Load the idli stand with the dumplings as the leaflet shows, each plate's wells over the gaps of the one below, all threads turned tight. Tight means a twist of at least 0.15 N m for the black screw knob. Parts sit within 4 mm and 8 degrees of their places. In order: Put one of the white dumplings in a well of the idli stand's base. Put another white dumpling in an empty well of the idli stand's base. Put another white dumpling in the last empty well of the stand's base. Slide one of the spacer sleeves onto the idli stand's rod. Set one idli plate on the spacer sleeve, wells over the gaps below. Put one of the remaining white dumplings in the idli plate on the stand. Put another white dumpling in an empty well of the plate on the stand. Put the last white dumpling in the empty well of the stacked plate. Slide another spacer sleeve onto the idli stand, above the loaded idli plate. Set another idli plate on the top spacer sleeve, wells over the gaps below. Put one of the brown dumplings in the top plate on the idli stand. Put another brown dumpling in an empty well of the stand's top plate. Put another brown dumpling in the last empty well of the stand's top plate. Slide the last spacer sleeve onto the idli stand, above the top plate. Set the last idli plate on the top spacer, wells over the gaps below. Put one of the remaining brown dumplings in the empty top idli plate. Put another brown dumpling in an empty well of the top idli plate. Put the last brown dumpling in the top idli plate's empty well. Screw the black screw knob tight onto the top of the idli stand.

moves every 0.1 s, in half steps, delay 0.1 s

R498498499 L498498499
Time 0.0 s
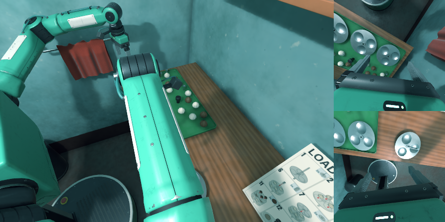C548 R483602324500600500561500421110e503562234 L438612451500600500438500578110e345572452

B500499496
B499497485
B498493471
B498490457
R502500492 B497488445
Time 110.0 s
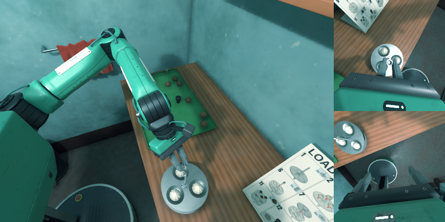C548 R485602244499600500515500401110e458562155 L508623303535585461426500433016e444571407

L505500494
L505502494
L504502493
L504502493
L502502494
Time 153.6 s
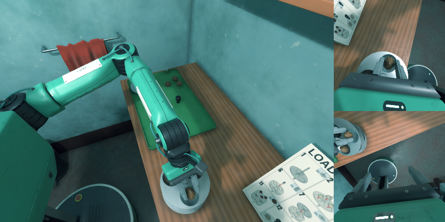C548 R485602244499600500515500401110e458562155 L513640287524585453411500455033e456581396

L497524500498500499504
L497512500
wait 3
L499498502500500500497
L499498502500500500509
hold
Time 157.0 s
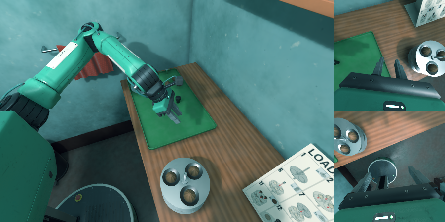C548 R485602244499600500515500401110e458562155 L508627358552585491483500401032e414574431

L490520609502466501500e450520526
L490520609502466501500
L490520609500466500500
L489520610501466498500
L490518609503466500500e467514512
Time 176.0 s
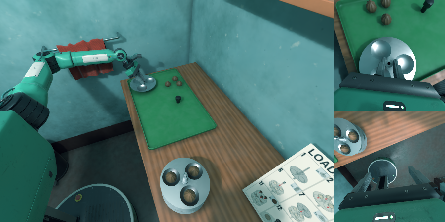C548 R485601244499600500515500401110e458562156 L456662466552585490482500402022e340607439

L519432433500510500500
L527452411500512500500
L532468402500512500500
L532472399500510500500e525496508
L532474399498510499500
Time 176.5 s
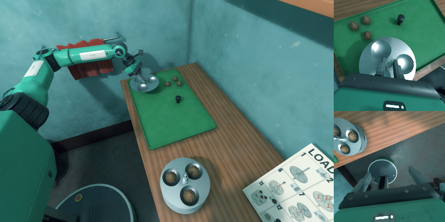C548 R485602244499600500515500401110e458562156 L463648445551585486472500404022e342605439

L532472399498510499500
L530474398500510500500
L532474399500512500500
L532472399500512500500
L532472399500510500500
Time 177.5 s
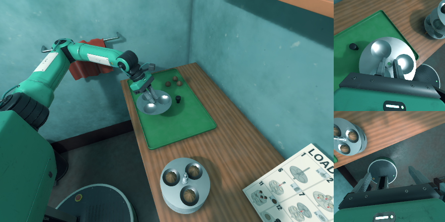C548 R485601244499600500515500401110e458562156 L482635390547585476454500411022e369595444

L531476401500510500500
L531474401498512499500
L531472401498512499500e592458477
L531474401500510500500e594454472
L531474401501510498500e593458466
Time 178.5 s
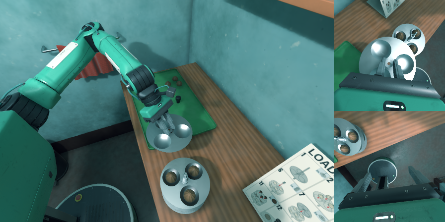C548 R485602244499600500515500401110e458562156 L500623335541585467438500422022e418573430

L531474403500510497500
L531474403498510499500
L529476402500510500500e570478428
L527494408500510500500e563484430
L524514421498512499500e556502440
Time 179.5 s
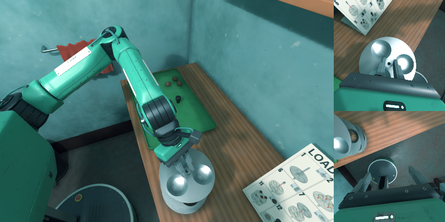C548 R485602244499600500515500401110e458562155 L511624299536585461428500431022e447568403

hold
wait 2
L496498502
L496498505
L496498505
hold
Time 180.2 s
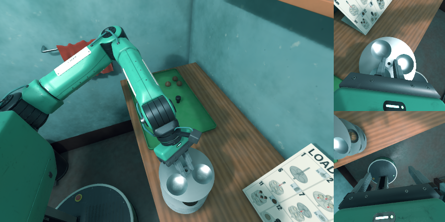C548 R485602244499600500515500401110e458562155 L511624300536585462428500431022e447568403

hold
hold
L497500500500506500500
L497502497500512500500
L497502497500514500500
L496504499498516499500
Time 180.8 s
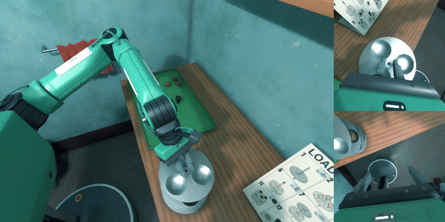C548 R485602244499600500515500401110e458562155 L511625299534585460424500435022e447570404

L496506499498512499500
L497506500
L497506500
L497508500
L497508500
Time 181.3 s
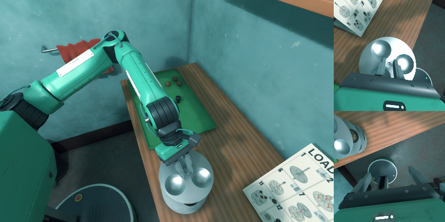C548 R485602244499600500515500401110e458562155 L511627299531585457420500441022e447573404

L499508502
hold
hold
hold
L497508500
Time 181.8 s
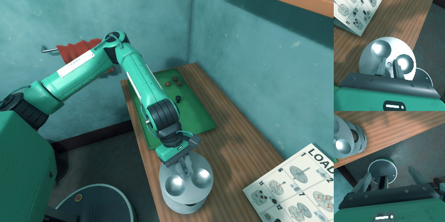C548 R485602244499600500515500401110e458562155 L511629299531585457420500441022e448574404

L497518500
L497520500
L497516500500500500511
L497508500
hold
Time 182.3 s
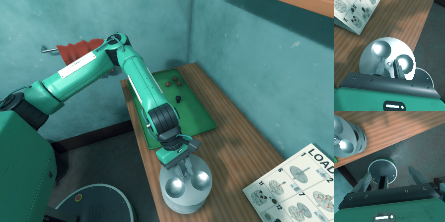C548 R485602244499600500515500401110e458562155 L511633299531585457420500441033e448576404

hold
L495498503
L485494518e487494513
L472490537
L457484561501498498500
L449484580500496500517
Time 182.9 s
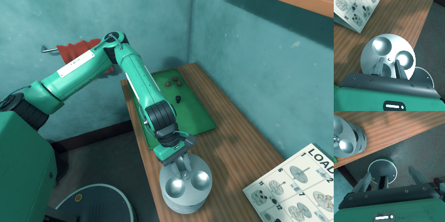C548 R485602244499600500515500401110e458562155 L508632303532585457420500441033e445575408

L452488592500494500500
L459496599502494501500e422510565
L471502603502494501500e420516561
L481508604499494502500e423528555
L490514606500494500500e426532548
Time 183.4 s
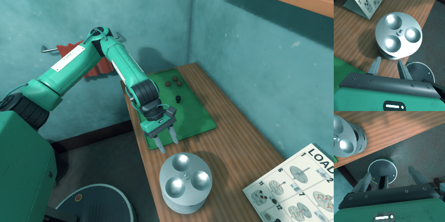C548 R485602244499600500515500401110e458562155 L497631328534585459423500436050e424577427

L495516606502492501500e430528541
L498518605502492501500e432526535
L500518604500494500500e433524530
L497518604500494500500
L497516604500492500500
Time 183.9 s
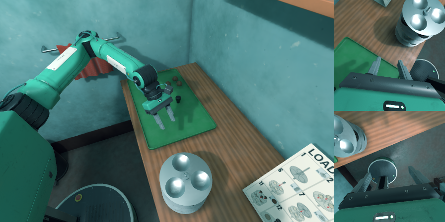C548 R485602244499600500515500401110e458562155 L497635357536585461427500432050e404585438

L500516604500492500500
L501518605500494500500
L500518604502494501500
L500516604502492501500
L500516604501492498500e464508506
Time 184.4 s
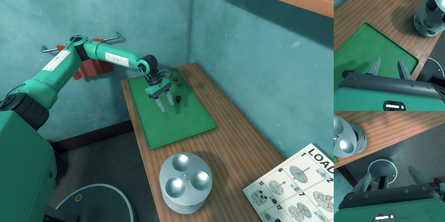C548 R485602244499600500515500401110e458562155 L497640386538585463431500427050e389592443

L498516605501494498500e471506504
L498516602500494500500e479510503
L498518602500492500500e486508501
L500518604502492501500
L500516604503492500500
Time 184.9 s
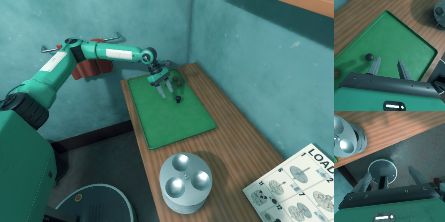C548 R485601244499600500515500401110e458562156 L497646415541585466436499423050e381594444

L500516604501494498500
L498516605500494500500
L498516605500492500500
L498516602501492498500
L498516600503492500500
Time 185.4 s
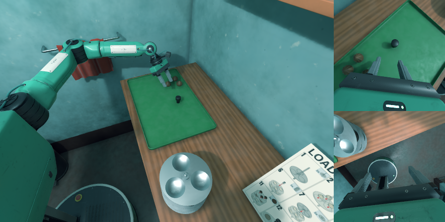C548 R485601244499600500515500401110e458562156 L497651445543585468441499419050e381596444

L500516591502494501500e536500494
L501522561500496500500e531500494
L501526530e521506497
L497518510e510504498
hold
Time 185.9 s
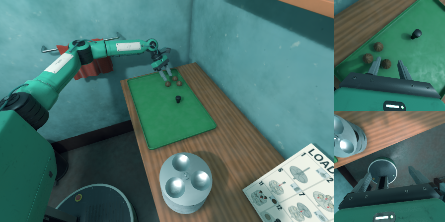C548 R485602244499600500515500401110e458562155 L497657465544585470445499416050e388597443

hold
L500496497
L500500497
L500512500
L499526502
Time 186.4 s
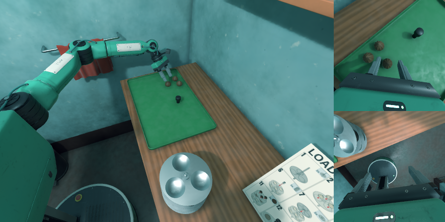C548 R485602244499600500515500401110e458562155 L497658465544585471445500416050e388597443

L500532500
L500532497
L498528499
L497522500
L497512497
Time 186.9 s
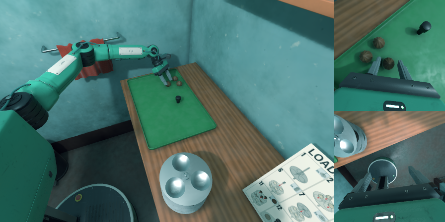C548 R485602244499600500515500401110e458562155 L497667466544585471445500416050e390600443

hold
hold
L498496499503500500497
hold
L498496499500500500497
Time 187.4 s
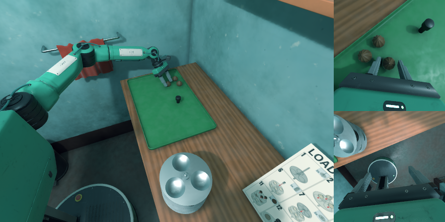C548 R485601244499600500515500401110e458562155 L497669466544585471445500416047e390600443

hold
L500496497500500500497
hold
L498496499500500500497
hold
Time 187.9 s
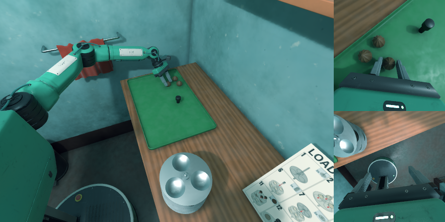C548 R485601244499600500515500401110e458562155 L497669466544585471445500416041e390600443

L497494497500500500497
L498476496
L499452494
L499430479500500500497
L500422456
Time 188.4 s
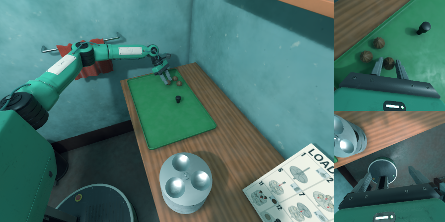C548 R485601244499600500515500401110e458562155 L497664466544585471445500416037e389599443

L505436429
L507458407500500500497
L506472396e484488500
L506476396
L506476393
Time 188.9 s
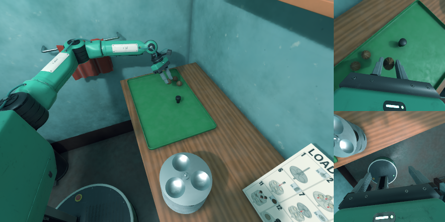C548 R485602244499600500515500401110e458562155 L499650446544585471445500416035e382595444

L505476394500500500497
L506476396
L507476394
L507476394e524486496
L507476394e527482496
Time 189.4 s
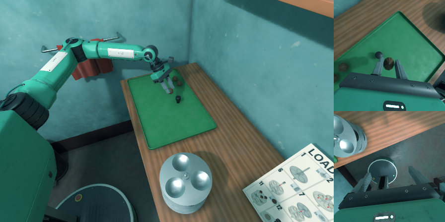C548 R485601244499600500515500401110e458562156 L501644418544585472446500416033e383594444

L506476396e534482494
L505478394
L506476396
L506476396
L506478396e555474484
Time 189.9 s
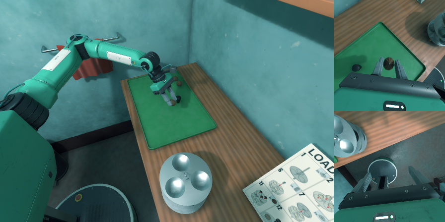C548 R485602244499600500515500401110e458562156 L503638389544585471446500416033e392589442

L506476396
L506476396
L506476396
L506476396e571468465
L506476396e573466459
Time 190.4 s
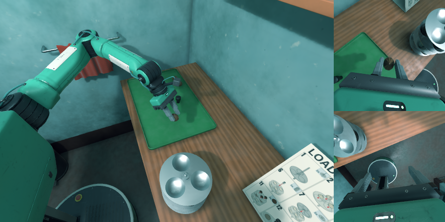C548 R485601244499600500515500401110e458562156 L505633361544585471446500416033e408582436

L506476396e574468455
L506478396e573468449
L505478397
L506476399
L507476401
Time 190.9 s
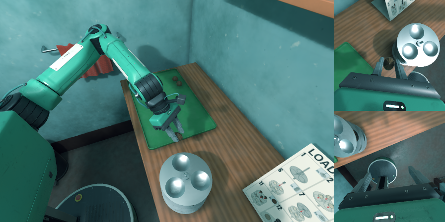C548 R485602244499600500515500401110e458562156 L507627332544585471445500416033e427573423

L504482407e561472436
L503500437
L500516466
L499516489
hold
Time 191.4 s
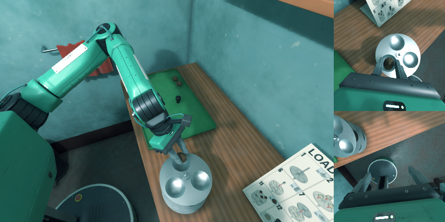C548 R485602244499600500515500401110e458562155 L508626312544585471445500416033e441568410

hold
L497496500
hold
hold
L499514502
L499528502
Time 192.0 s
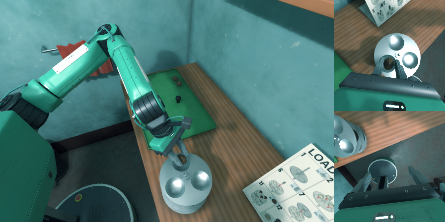C548 R485602244499600500515500401110e458562155 L508627311544585471445500416033e441569410

L499530502
L499526502501500498503
L497514500
L497502500500500500504
L497498500
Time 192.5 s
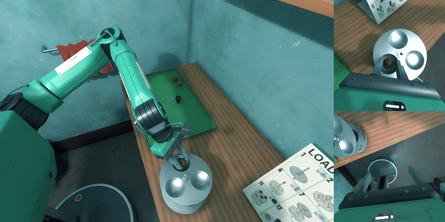C548 R485602244499600500515500401110e458562155 L509634311544585471445500416036e442572410

L497498500500500500507
hold
L496496502
L487480510
L476464522500498500503
